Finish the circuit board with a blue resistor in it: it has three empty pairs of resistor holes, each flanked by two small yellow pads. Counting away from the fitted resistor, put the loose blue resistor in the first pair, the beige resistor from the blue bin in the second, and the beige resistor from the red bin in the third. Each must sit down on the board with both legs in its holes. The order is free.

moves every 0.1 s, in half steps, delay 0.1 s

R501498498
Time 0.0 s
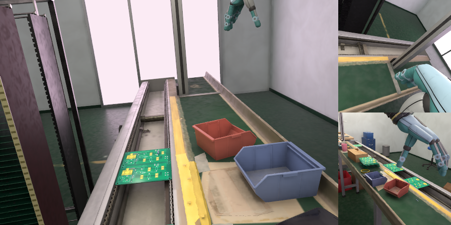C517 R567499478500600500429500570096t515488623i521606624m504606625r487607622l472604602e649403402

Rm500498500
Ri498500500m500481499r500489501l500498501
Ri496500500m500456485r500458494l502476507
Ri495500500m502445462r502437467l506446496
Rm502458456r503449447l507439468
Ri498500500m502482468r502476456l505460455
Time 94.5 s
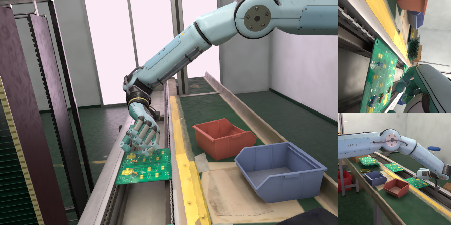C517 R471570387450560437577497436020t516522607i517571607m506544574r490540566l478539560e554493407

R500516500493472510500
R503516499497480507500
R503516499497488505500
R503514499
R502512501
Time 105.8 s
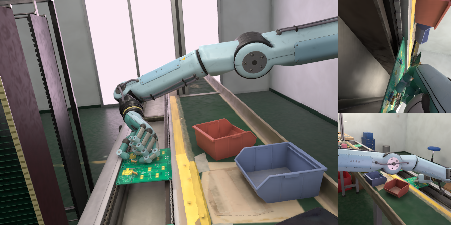C517 R470575387459555427587501451019t515523606i517570608m506544574r490540566l478539559e555519413

Rt502503500i501495500
Ri500495500
Rt501502500i500495500
Rt502503500i501495500
R503500499t502504500i501495500
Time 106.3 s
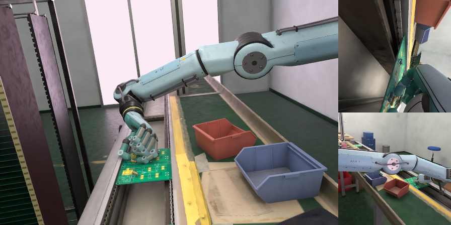C517 R470575386459555427587501451012t516527606i518563608m506544574r490540566l478539559e555519413

Rt502504500i501495500
Rt501501500i500499500
Rt501502498i500497498m500500499r500500499
Rt501505497i501495496m500500497r500500497l501500497
Rt501507497i501493496
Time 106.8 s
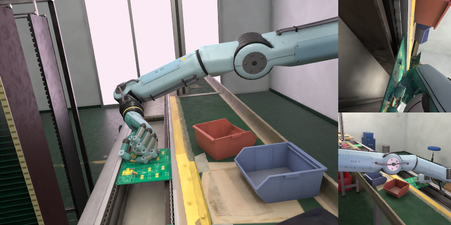C517 R470575387459555427587500451009t517529607i518561608m506544573r490540565l478539559e555519414

Rt501506497m500500497r500500497
Rm500500497r500500497l501501498
Rm500500497l501501498
Rm500500497r500500497l501501498
Rm500500497r500500497l500500498
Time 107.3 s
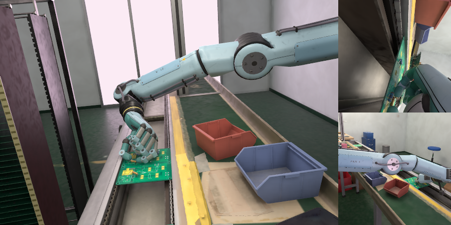C517 R470575387459555427587500451008t516530607i518562608m506544568r490540561l479540555e555519414

hold
Rm500500497r500501497l500500498
hold
R503498497
R503496497m500501498r499501499l500501499
